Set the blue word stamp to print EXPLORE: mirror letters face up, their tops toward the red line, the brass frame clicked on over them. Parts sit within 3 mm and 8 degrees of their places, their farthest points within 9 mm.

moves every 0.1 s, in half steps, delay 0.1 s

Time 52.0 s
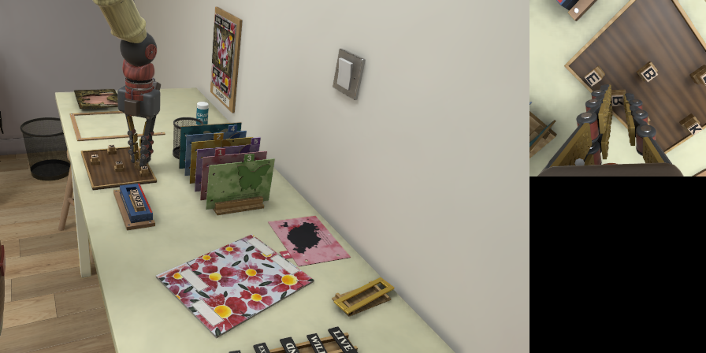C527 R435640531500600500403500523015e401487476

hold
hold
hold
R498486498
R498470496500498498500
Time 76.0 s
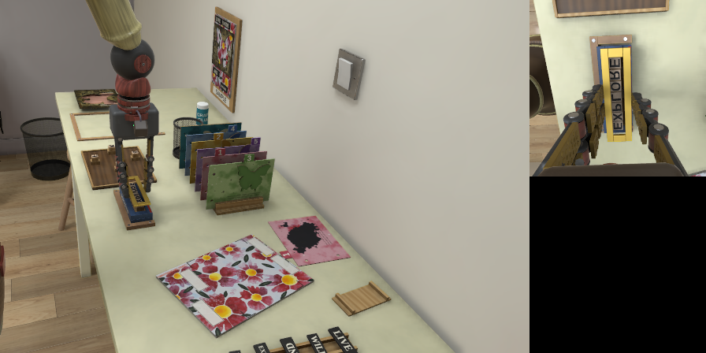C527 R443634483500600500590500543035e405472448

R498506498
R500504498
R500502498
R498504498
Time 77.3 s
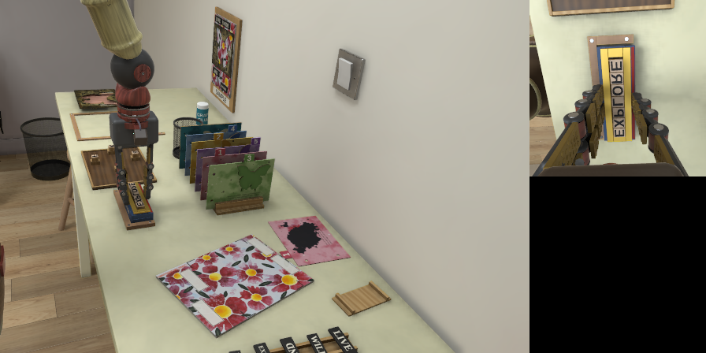C527 R443638483500600500591500543035e407475450

hold
hold
R500498498500500500510
R500498498500500500506
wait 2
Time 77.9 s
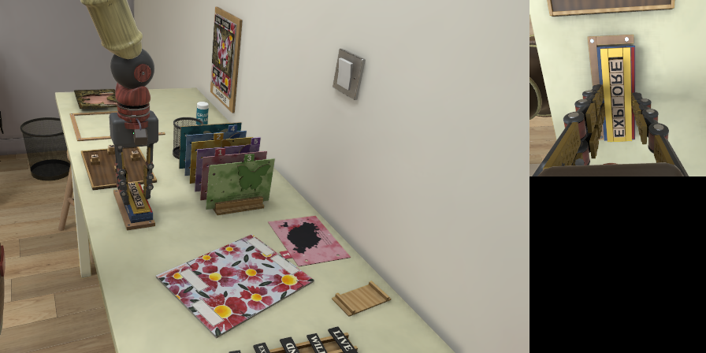C527 R443638483500600500590500543035e407475450

hold
hold
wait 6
R498496496
R498492496
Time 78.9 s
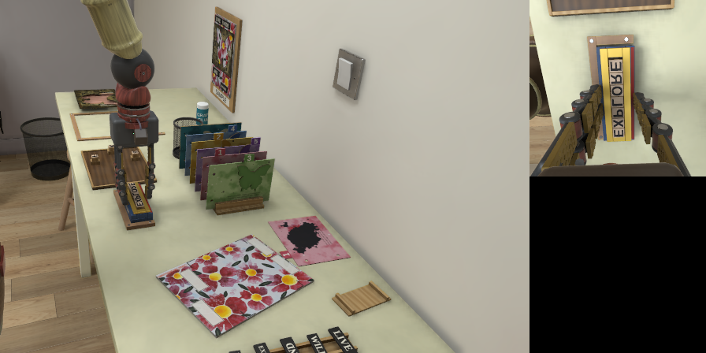C527 R443638483500600500590500543041e407475450

R498490498
R498486498
R498488498
hold
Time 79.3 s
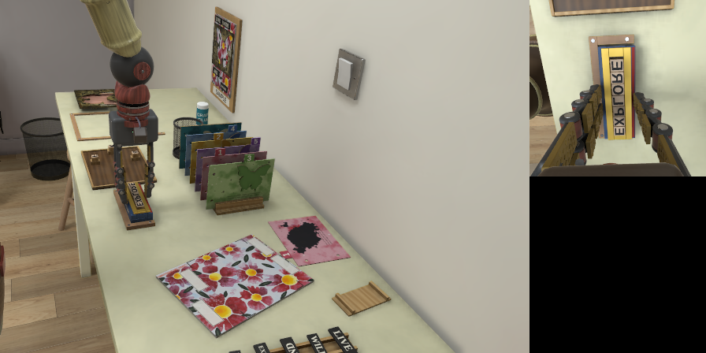C527 R443636483500600500590500543041e406474449

hold
hold
R502496500502502500479
hold
hold
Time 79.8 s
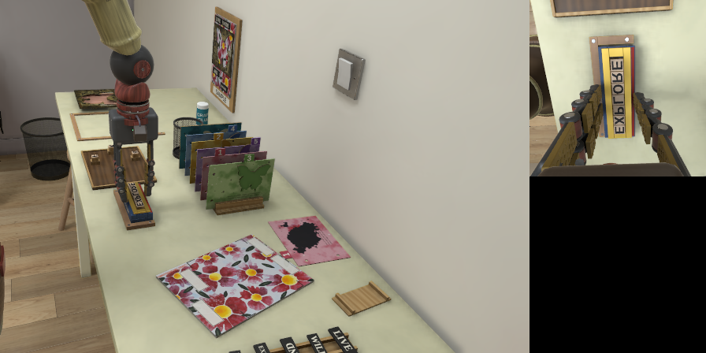C527 R443636483500600500591500542041e406474449

hold
hold
hold
hold
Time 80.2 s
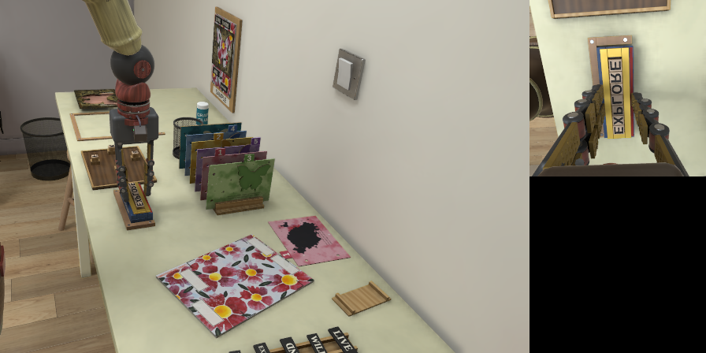C527 R443636483500600501591500542028e406474449

hold
hold
R500502498500500502500
R500506498498500502500
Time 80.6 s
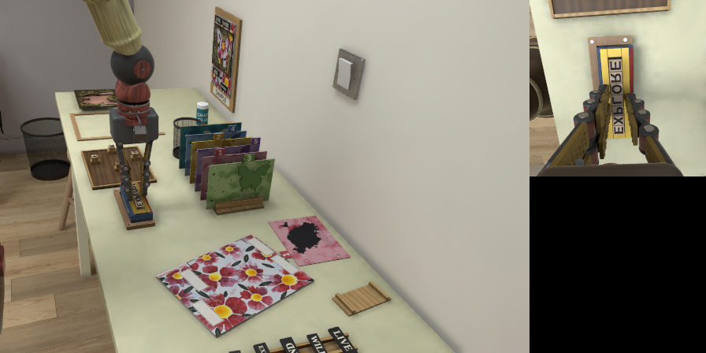C527 R443636483500600500591500542020e406474449

R500510498
R498508498
R498510498
R498514498
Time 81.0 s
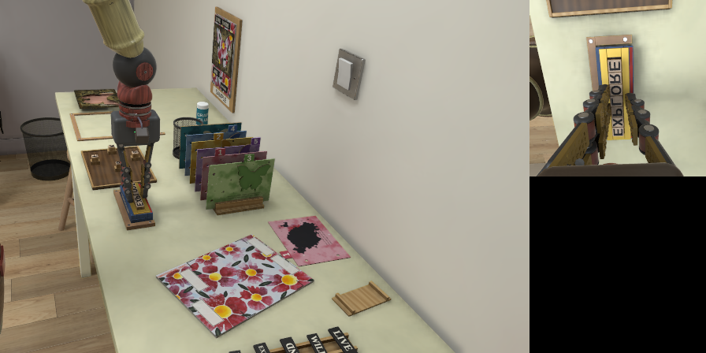C527 R444637483499600499591501542020e407475450

R498518498
R498520498
hold
hold
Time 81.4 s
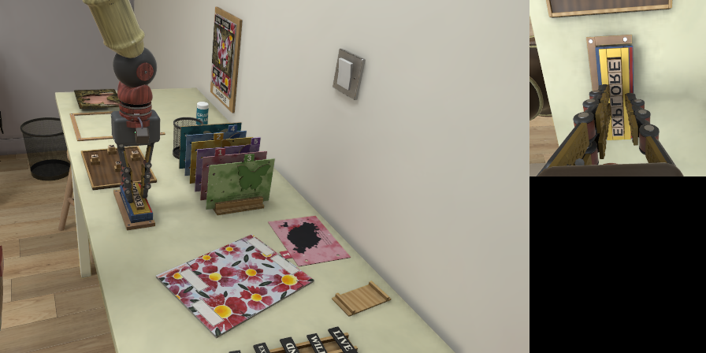C527 R444637483499600499591501542020e408476451

R496504498502500498540
R496484498502498498540
R498456496502498498540
R498428496502500498540
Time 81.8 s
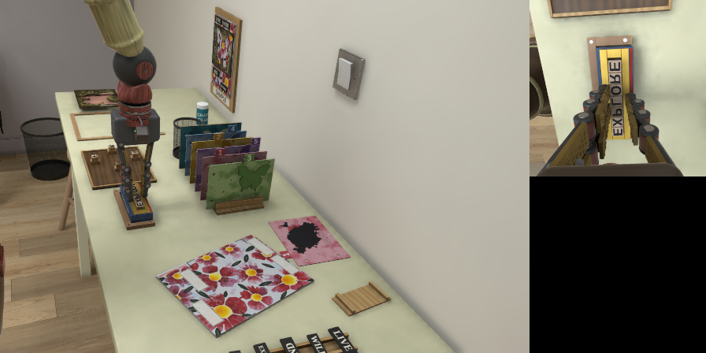C527 R444634484500600500590500543025e405473449

R496414494502500500540
R496414496500500500540
R500426498500500500540
R500440498
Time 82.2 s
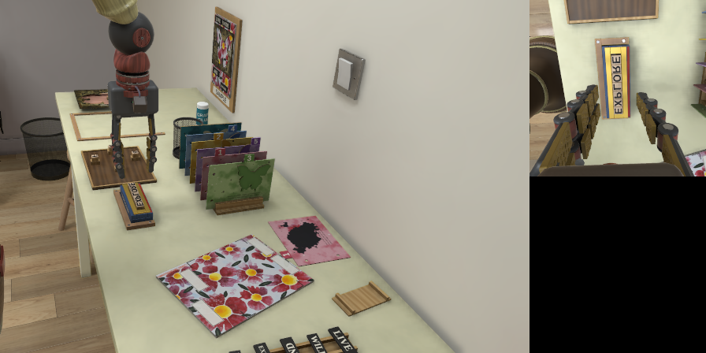C527 R443618483501600501591499542058e397463441

R500458498
R500472498
hold
hold
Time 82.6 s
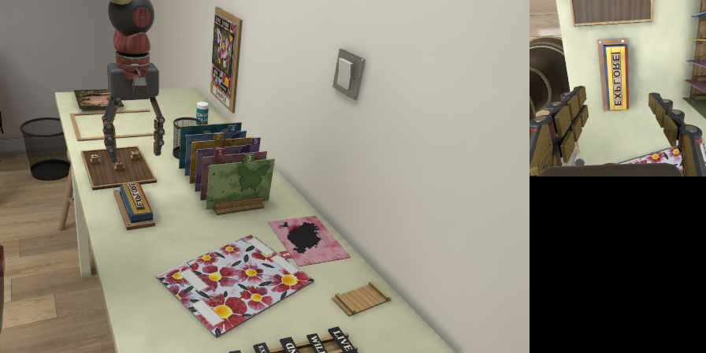C527 R444612483500600500591500542080e394461439

hold
R498496498
hold
hold
hold
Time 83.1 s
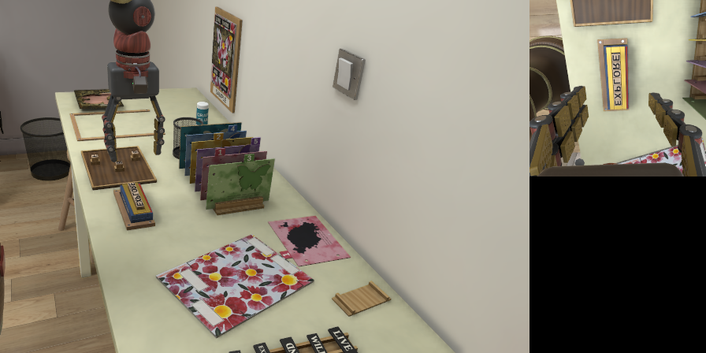C527 R443612483500600500591500542080e394460439

hold
hold
hold
hold
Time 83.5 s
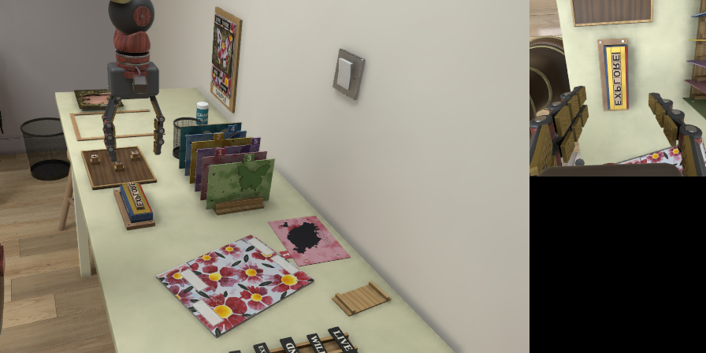C527 R443612483500600500591500542080e394461439

hold
hold
hold
hold
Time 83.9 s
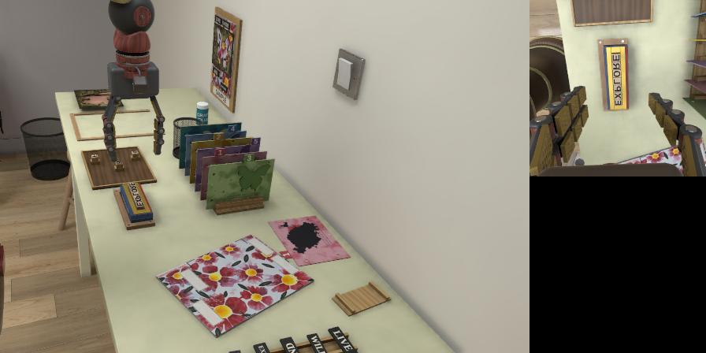C527 R443612483500600500591500542080e394461439

done
